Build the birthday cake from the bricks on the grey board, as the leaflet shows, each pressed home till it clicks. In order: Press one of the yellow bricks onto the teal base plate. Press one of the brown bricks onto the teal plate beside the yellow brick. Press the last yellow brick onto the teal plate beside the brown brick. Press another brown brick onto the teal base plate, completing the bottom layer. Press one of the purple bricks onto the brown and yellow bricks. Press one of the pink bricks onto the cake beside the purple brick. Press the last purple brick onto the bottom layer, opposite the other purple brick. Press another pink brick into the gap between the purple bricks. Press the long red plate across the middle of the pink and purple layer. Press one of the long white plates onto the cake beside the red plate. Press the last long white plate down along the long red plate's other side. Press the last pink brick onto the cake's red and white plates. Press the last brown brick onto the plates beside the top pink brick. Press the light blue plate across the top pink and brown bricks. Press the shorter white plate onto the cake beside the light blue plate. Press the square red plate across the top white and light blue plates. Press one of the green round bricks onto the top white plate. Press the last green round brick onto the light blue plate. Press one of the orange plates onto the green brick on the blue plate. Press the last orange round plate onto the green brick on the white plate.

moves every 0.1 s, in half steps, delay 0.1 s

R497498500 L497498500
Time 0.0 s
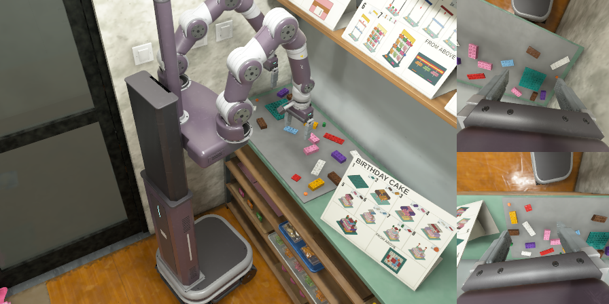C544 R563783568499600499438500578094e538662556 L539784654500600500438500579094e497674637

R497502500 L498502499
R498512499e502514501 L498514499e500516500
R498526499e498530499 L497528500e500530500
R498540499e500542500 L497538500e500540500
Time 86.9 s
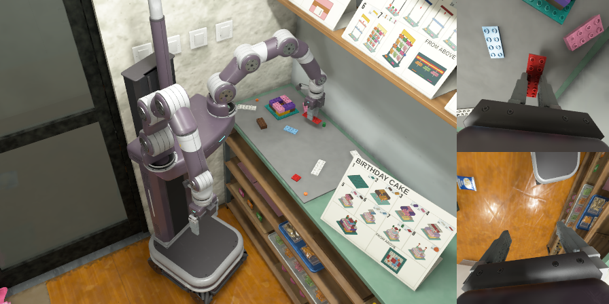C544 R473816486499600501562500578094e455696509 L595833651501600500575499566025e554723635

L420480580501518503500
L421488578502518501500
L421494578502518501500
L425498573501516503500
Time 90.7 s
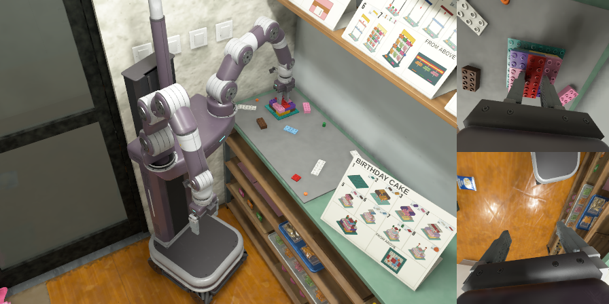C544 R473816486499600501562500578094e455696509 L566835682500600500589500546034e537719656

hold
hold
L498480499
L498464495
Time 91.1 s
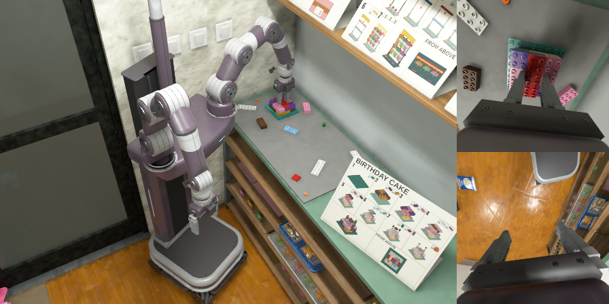C544 R473816486499600501562500578094e455696509 L566835682500600499589500546034e537719656

L504468474500496500500
L513482447500492500540
L524494419500488500540
L528504399500484500540
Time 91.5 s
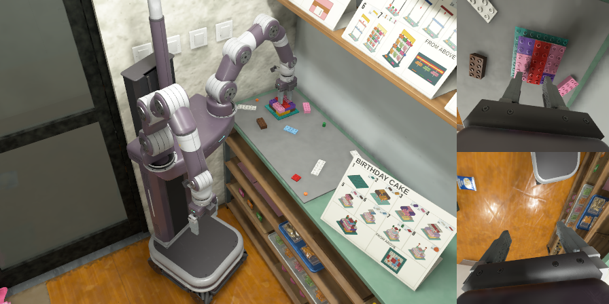C544 R473816486499600501562500578094e455696509 L568829674500600500587500550058e536714651

L530508391500484500522
L531508387498484499500
L531508387498484499500
L531508387498484499500
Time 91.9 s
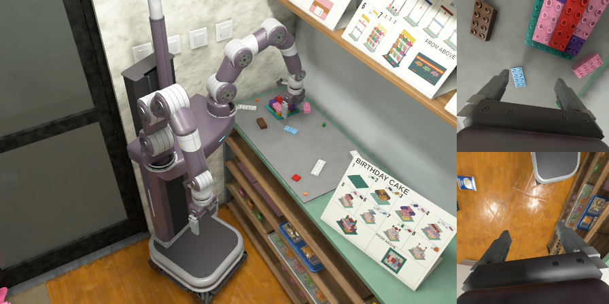C544 R473816486499600501562500578094e455696509 L574831650500600501580500560094e542713638

L530508389498482499500
L530508389496482498500
L530508389496484498500
L530508389498484499500
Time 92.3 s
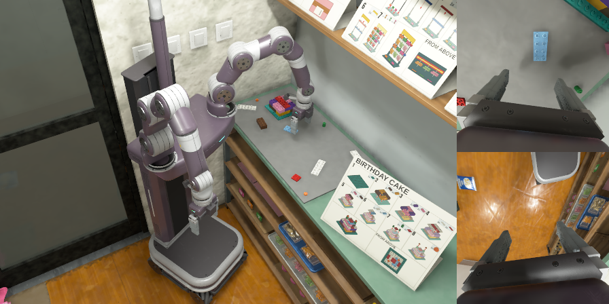C544 R473816486499600501562500578094e455696509 L581833627500600501571500570094e548714624

L531508387498484499500
L531508387496484498500
L531508387496482498500
L530506389498482499500
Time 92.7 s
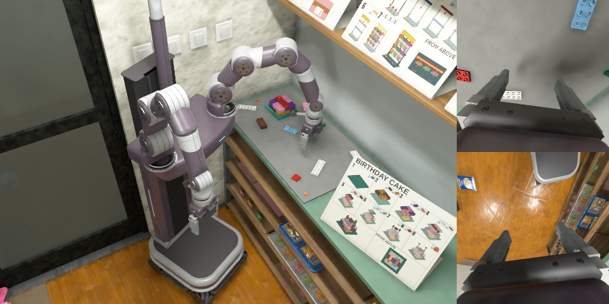C544 R473816486499600501562500578094e455696509 L589835600500600501561499579094e552718605

L528506399498484499500
L526508411496488498500
L517508431496490498500
L513508453498492499500
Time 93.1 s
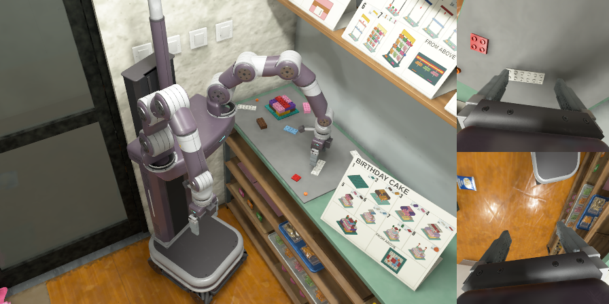C544 R473816486499600501562500578094e455696509 L594837581500600501552500585094e554724593

L507506477
L502504494
L500502500
hold
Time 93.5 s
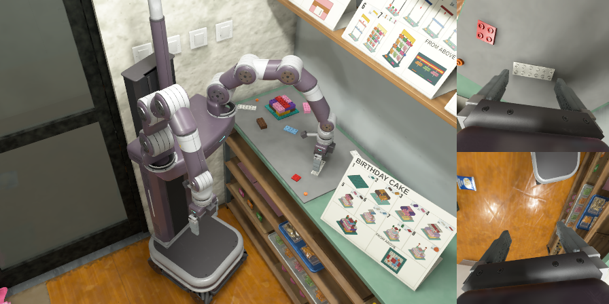C544 R473816486499600501562500578094e455696509 L595839578500600500551500586094e555726592

hold
L497498501
L497500501
L495512502
L492524503
L494528504
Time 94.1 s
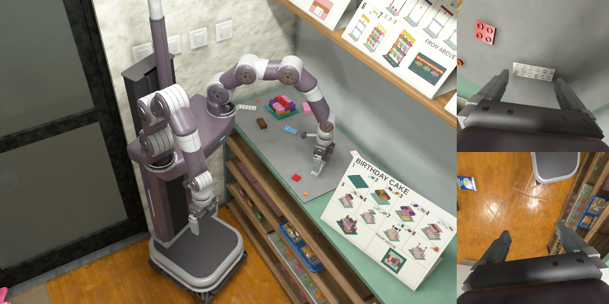C544 R473816486499600501562500578094e455696509 L595840578500600500551500586094e555727592

L497526503
L497516501
L500506500501500498496
L500502500
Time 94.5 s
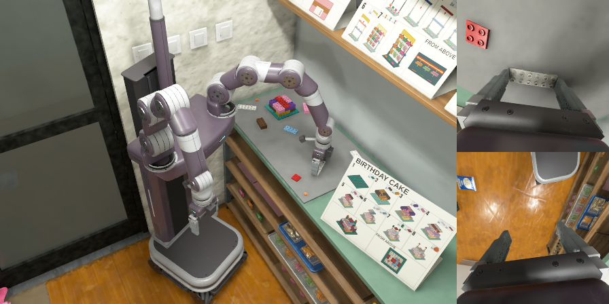C544 R473816486499600501562500578094e455696509 L594845578500600500551500586094e557730591

L497504501
hold
hold
hold
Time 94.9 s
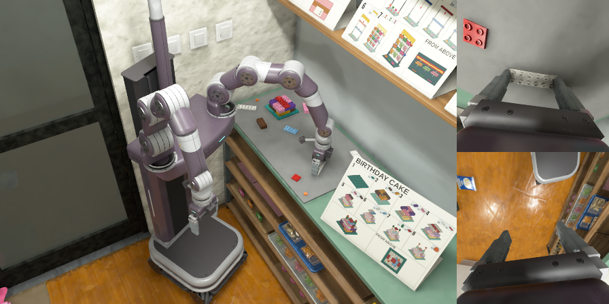C544 R473816486499600501562500578094e455696509 L594846578500600500551500586090e557731591

hold
L497500501500500500487
hold
hold
hold
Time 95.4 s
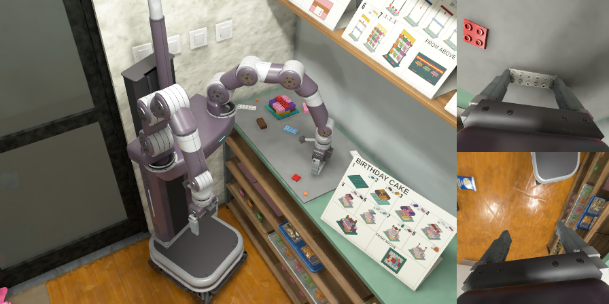C544 R473816486499600501562500578094e455696509 L594846578500600500551500586089e557731591

hold
hold
L499482502
L498466506
L490464524500494500500
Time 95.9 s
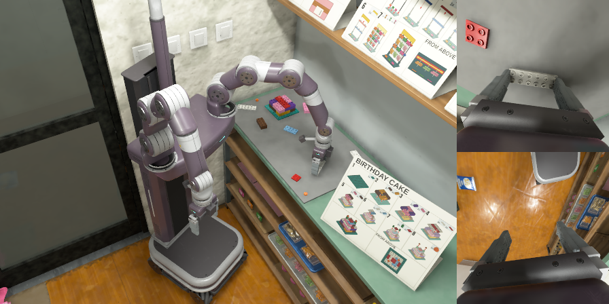C544 R473816486499600501562500578094e455696509 L595844578500600500551500586089e557730591

L478470549500486500500
L468476578500478500500
Re500500500 L462482599500472500500e494462556
L461484605500468500500
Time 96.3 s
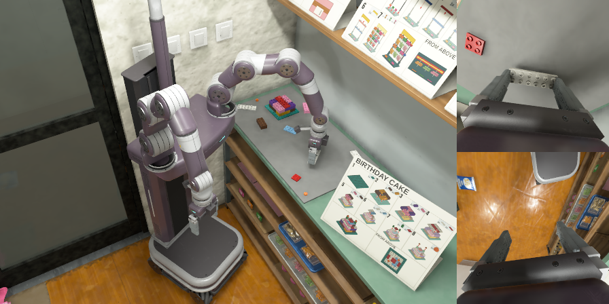C544 R473816486499600501562500578094e455696509 L590838591501600500540500592089e554722598

L459482606501468503500
L457484605501470503500
L459484606502468501500
L458484608502468501500
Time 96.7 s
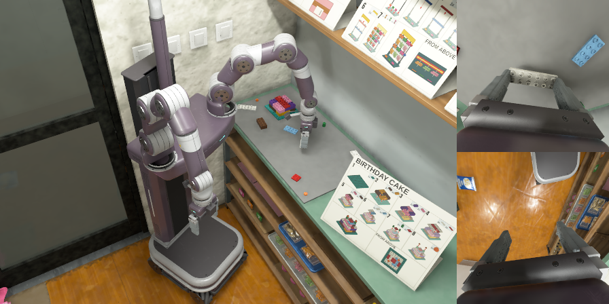C544 R473816486499600501562500578094e455696509 L581835614501600499518501598089e551715612

L458482608502468501500
L458482608502468501500
L456482607504468502500
L456484607504468502500
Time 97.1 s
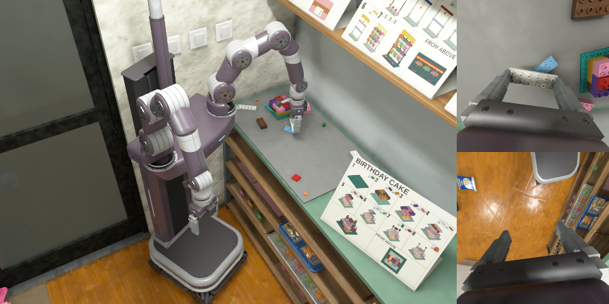C544 R473816486499600501562500578094e455696509 L573831637501600499494501600089e545711627

L459484606502468501500
L458488608501468503500
L459494606501470503500
L462500599502472501500
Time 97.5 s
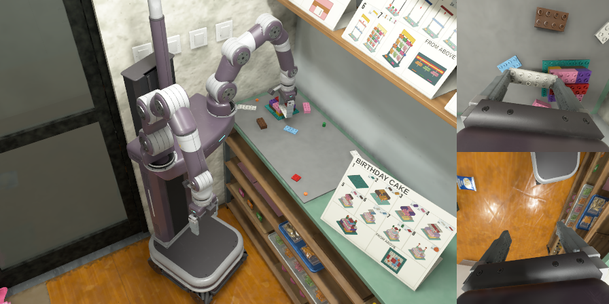C544 R473816486499600501562500578094e455696509 L564829659500600499471501596089e538709641

L466502588502474501500
L473504565502480501500
L482506544502486501500
L490506524
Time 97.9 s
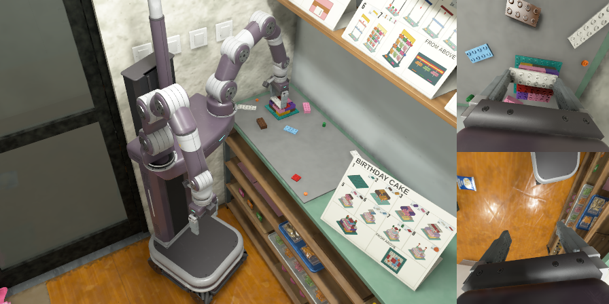C544 R473816486499600501562500578094e455696509 L558830676500600499455501589089e533711652

L495504507
hold
hold
hold
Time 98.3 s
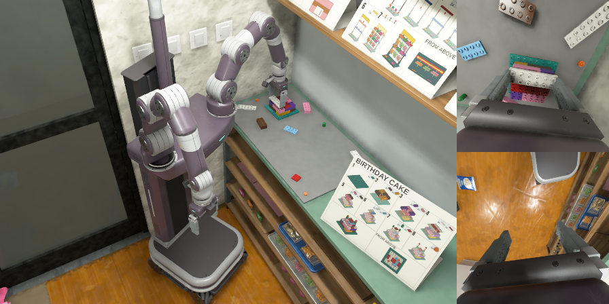C544 R473816486499600501562500578094e455696509 L558831678500600500454500589089e532712654

L500504500
L500510500
L501512498
L501510498
L500506500
